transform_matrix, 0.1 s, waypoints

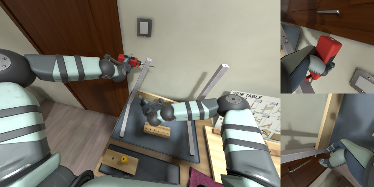R 525 47 232, 74 64 20, 38 -16 -91, 13, tips 13 21 104, 13 58 105, 5 37 62, -8 34 56. L 661 110 430, 87 -34 35, -43 -20 88, 9, tips 17 -27 101, 18 -51 104, 4 -45 101, -10 -53 101. Base. Head 6 48. Camera 134 8 699, 67 6 -74, 10 -100 0
right matrix: 0.552 0.384 0.740 0.525 -0.750 -0.159 0.642 0.047 0.364 -0.910 0.200 0.232; gripper: 0.013; thumb: 0.013 0.021 0.104; index: 0.013 0.058 0.105; middle: 0.005 0.037 0.062; ring: -0.008 0.034 0.056
left matrix: 0.231 -0.433 0.871 0.661 0.917 -0.202 -0.344 0.110 0.325 0.878 0.351 0.430; gripper: 0.009; thumb: 0.017 -0.027 0.101; index: 0.018 -0.051 0.104; middle: 0.004 -0.045 0.101; ring: -0.010 -0.053 0.101
base: 0.000 0.000 0.000
head: 0.097 0.835

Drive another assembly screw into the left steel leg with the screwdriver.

right matrix: 0.366 0.177 0.914 0.541 -0.930 0.086 0.356 0.080 -0.016 -0.980 0.196 0.220; gripper: 0.014; thumb: 0.013 0.021 0.105; index: 0.013 0.058 0.106; middle: 0.005 0.037 0.063; ring: -0.008 0.034 0.055
left matrix: 0.232 -0.431 0.872 0.661 0.917 -0.202 -0.344 0.110 0.324 0.879 0.349 0.430; gripper: 0.000; thumb: 0.021 -0.062 0.083; index: 0.015 -0.018 0.086; middle: 0.004 -0.043 0.101; ring: -0.010 -0.046 0.099
base: 0.000 0.000 0.001
